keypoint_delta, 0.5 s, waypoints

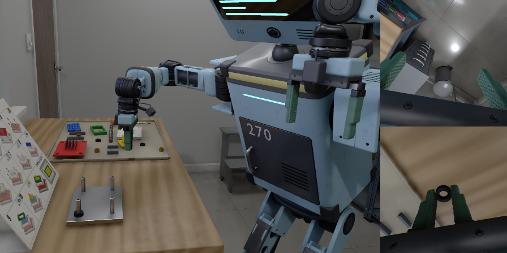R -199 405 1191, 1 100 1, -5 1 -100, 23. L 241 153 623, 0 100 0, 60 0 -80, 110. Base. Camera 491, 1 26 96, 100 -5 0

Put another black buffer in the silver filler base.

R507492376500500491501499503 L500500500500500499500500499 B500500500
